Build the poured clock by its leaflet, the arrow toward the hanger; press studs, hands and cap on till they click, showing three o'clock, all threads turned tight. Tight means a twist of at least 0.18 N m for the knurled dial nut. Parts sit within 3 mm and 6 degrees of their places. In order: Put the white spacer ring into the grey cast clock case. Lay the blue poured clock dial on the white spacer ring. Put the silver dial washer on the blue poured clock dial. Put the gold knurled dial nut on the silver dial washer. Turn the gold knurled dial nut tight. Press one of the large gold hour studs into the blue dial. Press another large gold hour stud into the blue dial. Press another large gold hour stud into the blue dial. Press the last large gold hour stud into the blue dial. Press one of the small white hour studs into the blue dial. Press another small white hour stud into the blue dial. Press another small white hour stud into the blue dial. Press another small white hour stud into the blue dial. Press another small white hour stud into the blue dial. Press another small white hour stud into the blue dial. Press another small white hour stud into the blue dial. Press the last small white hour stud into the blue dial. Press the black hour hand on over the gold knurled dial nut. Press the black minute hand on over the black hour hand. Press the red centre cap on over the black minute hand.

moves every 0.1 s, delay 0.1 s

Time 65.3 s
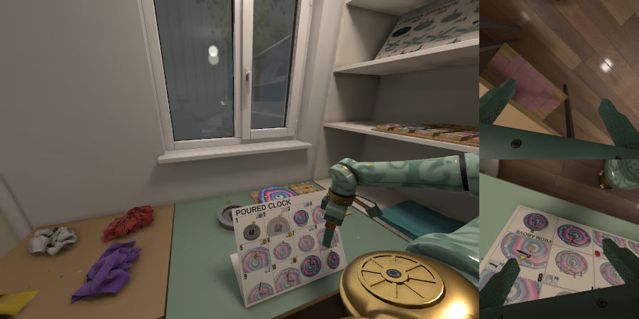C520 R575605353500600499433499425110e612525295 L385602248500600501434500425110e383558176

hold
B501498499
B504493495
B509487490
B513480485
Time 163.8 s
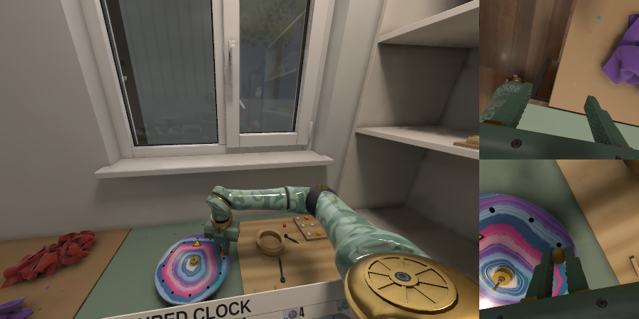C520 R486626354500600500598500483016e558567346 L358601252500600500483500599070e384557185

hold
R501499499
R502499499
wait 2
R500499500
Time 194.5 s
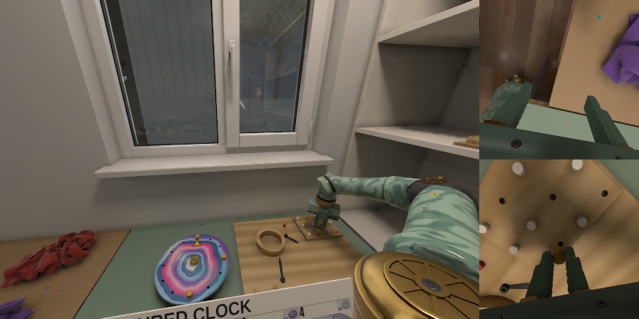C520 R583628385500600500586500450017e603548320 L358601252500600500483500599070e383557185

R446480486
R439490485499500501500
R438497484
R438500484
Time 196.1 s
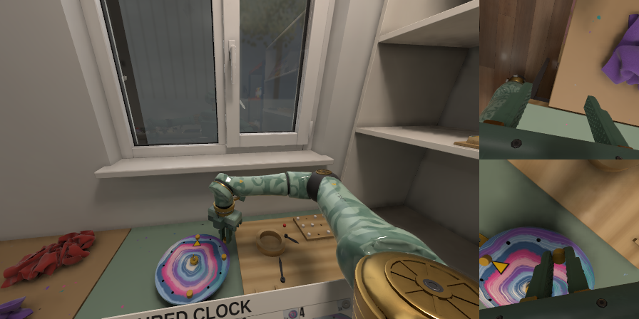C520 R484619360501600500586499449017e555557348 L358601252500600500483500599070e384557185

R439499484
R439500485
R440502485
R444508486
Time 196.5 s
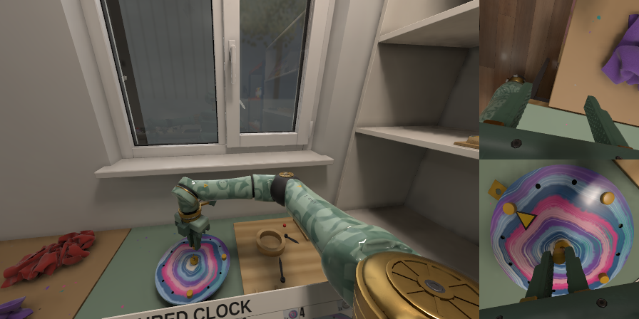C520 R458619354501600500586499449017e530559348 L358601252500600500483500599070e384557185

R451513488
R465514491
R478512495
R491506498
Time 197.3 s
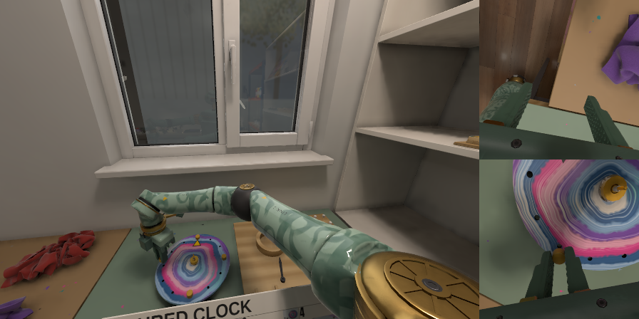C520 R434626348500600500586500450017e506563340 L358601252500600500483500599070e384557185

hold
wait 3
R501505500
R501510500
R501511500
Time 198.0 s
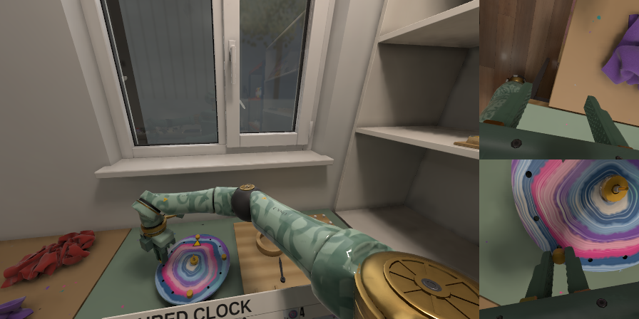C520 R435627348500600500586500450017e506563340 L358601252500600500483500599070e384557185

R500508500
R500507499
R500505499
hold
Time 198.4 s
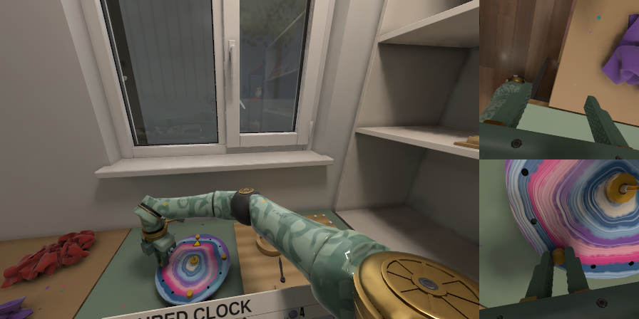C520 R435631348500600500586500450017e506566339 L358601252500600500483500599070e384557185

R501502500
hold
hold
R501502500
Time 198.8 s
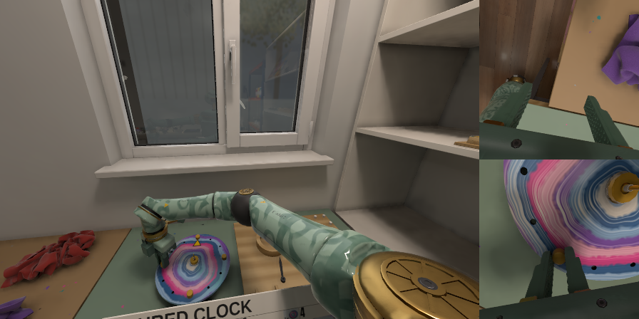C520 R435632348500600500586500450017e506566339 L358601252500600500483500599070e384557185

R501505500
R501508500
R501510500
R501511500
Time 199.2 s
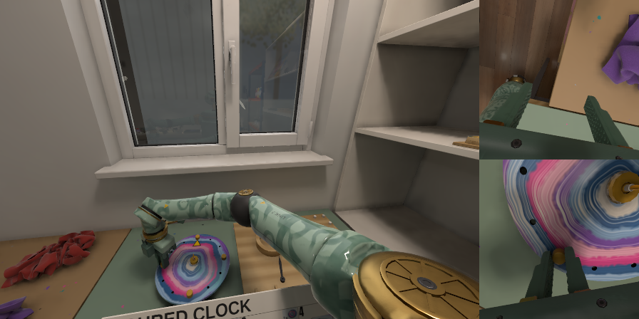C520 R434632348500600500586500449017e505567339 L358601252500600500483500599070e383557185

hold
R501506500
R501503500
R501502500
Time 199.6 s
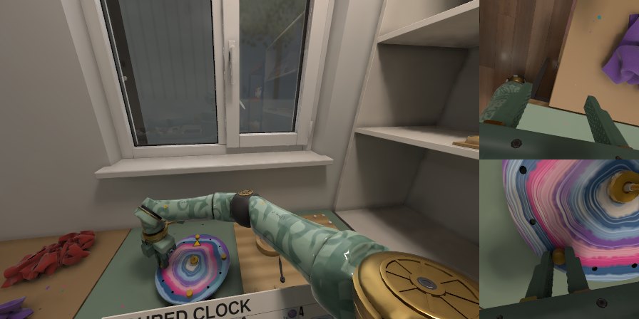C520 R434632348500600500586500449017e506567339 L358601252500600500483500599070e383557185

hold
hold
hold
R500500500
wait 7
R500499500500500500513
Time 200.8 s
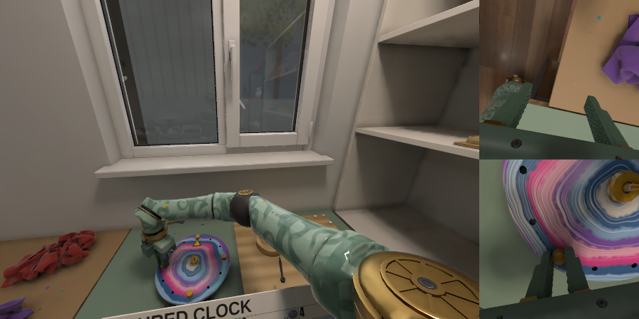C520 R434632348500600500586500450017e506567338 L358601252500600500483500599070e383557185

hold
hold
R501493499
R503483500
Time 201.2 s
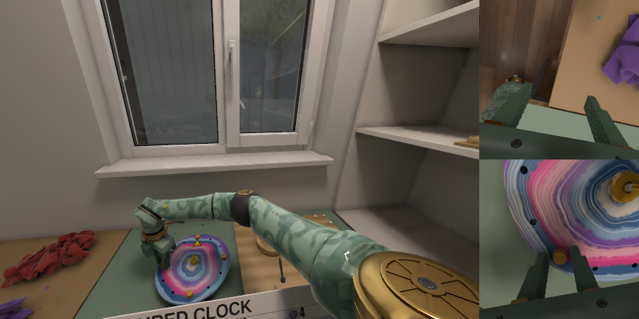C520 R434632348500600500586500450030e506566338 L358601252500600500483500599070e384557185

R514475503
R530471507
R545476512
R556485515
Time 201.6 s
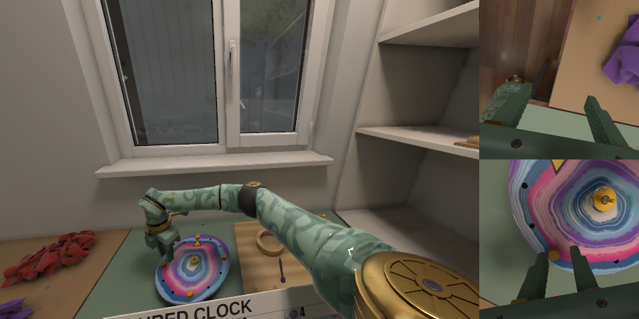C520 R441623349500600500586500450030e513561343 L358601252500600500483500599070e384557185

R562493516
R563498516
R563500515
R563500515
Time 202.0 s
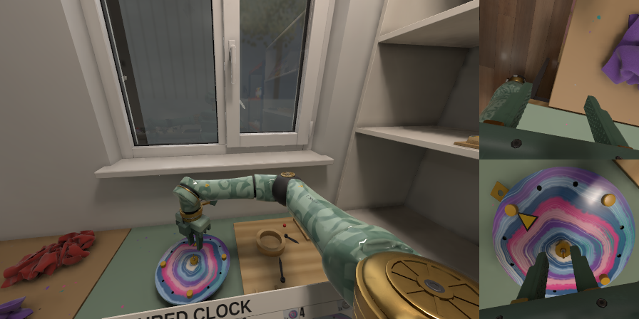C520 R465619356499600501586501450030e537558349 L358601252500600500483500599070e384557185

R564500516
R564500516
R563500516
R563499516
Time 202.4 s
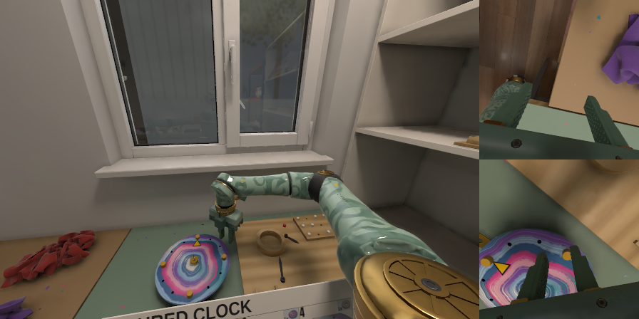C520 R491619363499600500586501450030e562556346 L358601252500600500483500599070e383557185

R563499516
R563500516
R562500516
R562499516
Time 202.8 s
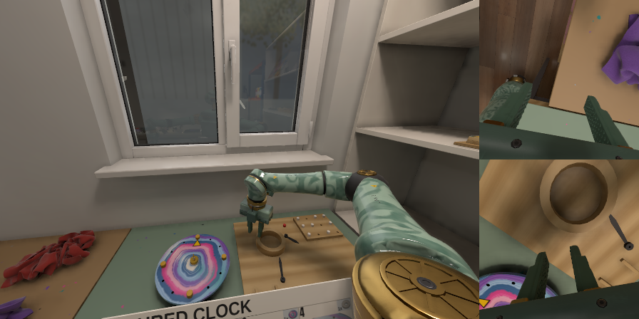C520 R521619370500600500586500450030e586551335 L358601252500600500483500599070e383557185

R563499516
R562499515
R562501515e522495480
R562503515501500499500
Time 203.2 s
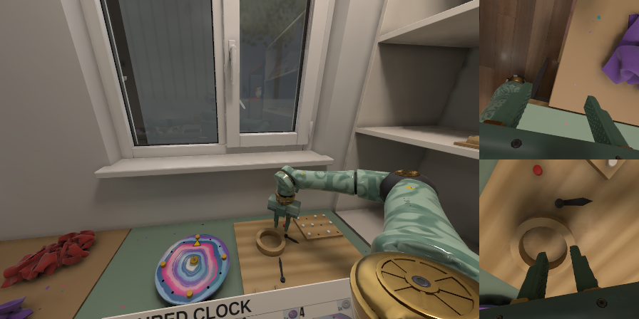C520 R547619377500600499586500450030e598548326 L358601252500600500483500599070e383557185

R557512515
R549523512
R536526509
R524521506
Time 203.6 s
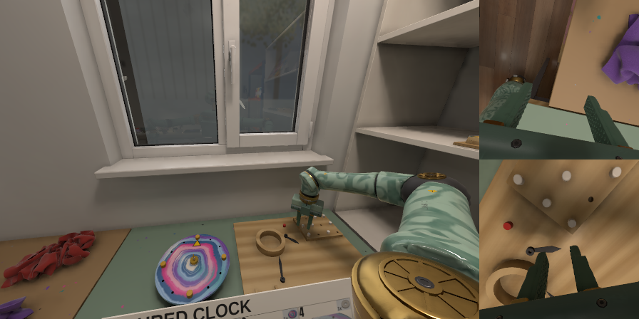C520 R568625382500600500587500450030e601547322 L358601252500600500483500599070e383557185

R513513503
hold
hold
hold
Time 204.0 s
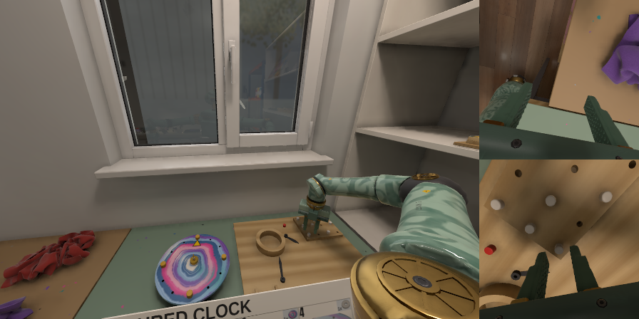C520 R574631384500600500586500450030e601548323 L358601252500600500483500599070e383557185

hold
hold
R499500499
hold
hold
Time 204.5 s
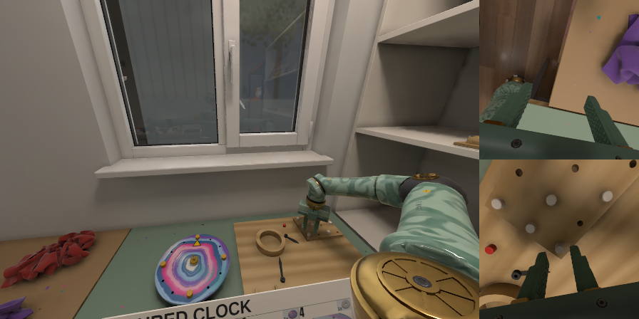C520 R574631384500600500586500450030e601548323 L358601252500600500483500599070e383557185

R500501500
R500505500
R501511499
R501513500
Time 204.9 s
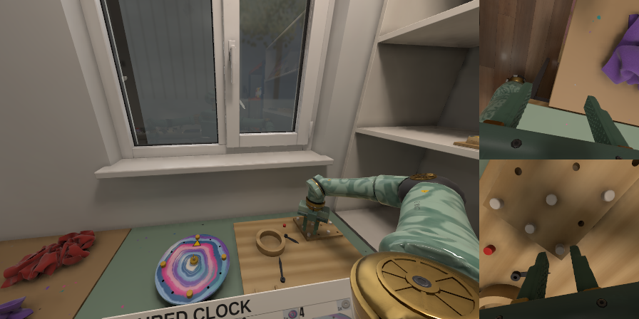C520 R574634384500600500586500450030e600548323 L358601252500600500483500599070e383557185

R501512500
hold
R500502499
hold
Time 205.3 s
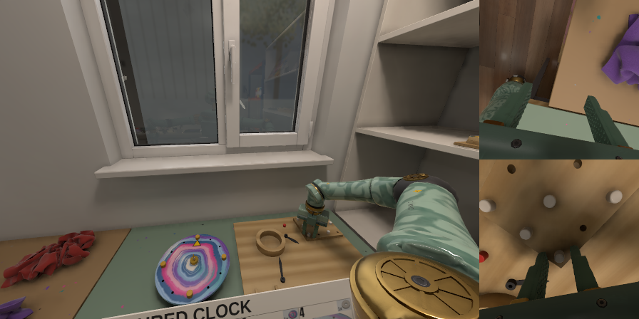C520 R574637384500600500586500450030e599549324 L358601252500600500483500599070e383557185

R500500499500500500477
R500499500
hold
hold
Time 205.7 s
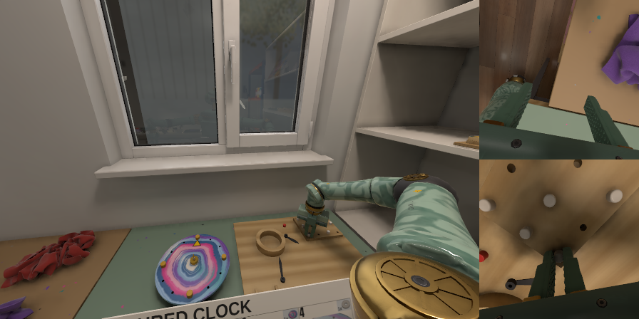C520 R574637384500600500586500450012e599549324 L358601252500600500483500599070e383557185

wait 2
R500488499
R498476499
R488467495
R475465490e506498493
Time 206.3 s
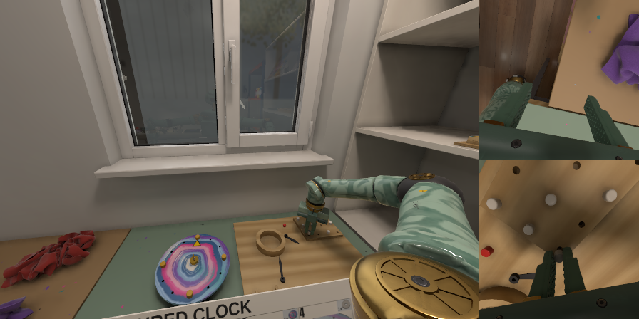C520 R573630384500600500586500450012e601547322 L358601252500600500483500599070e383557185

R459471485
R447481481
R441491479
R440497478499500501500
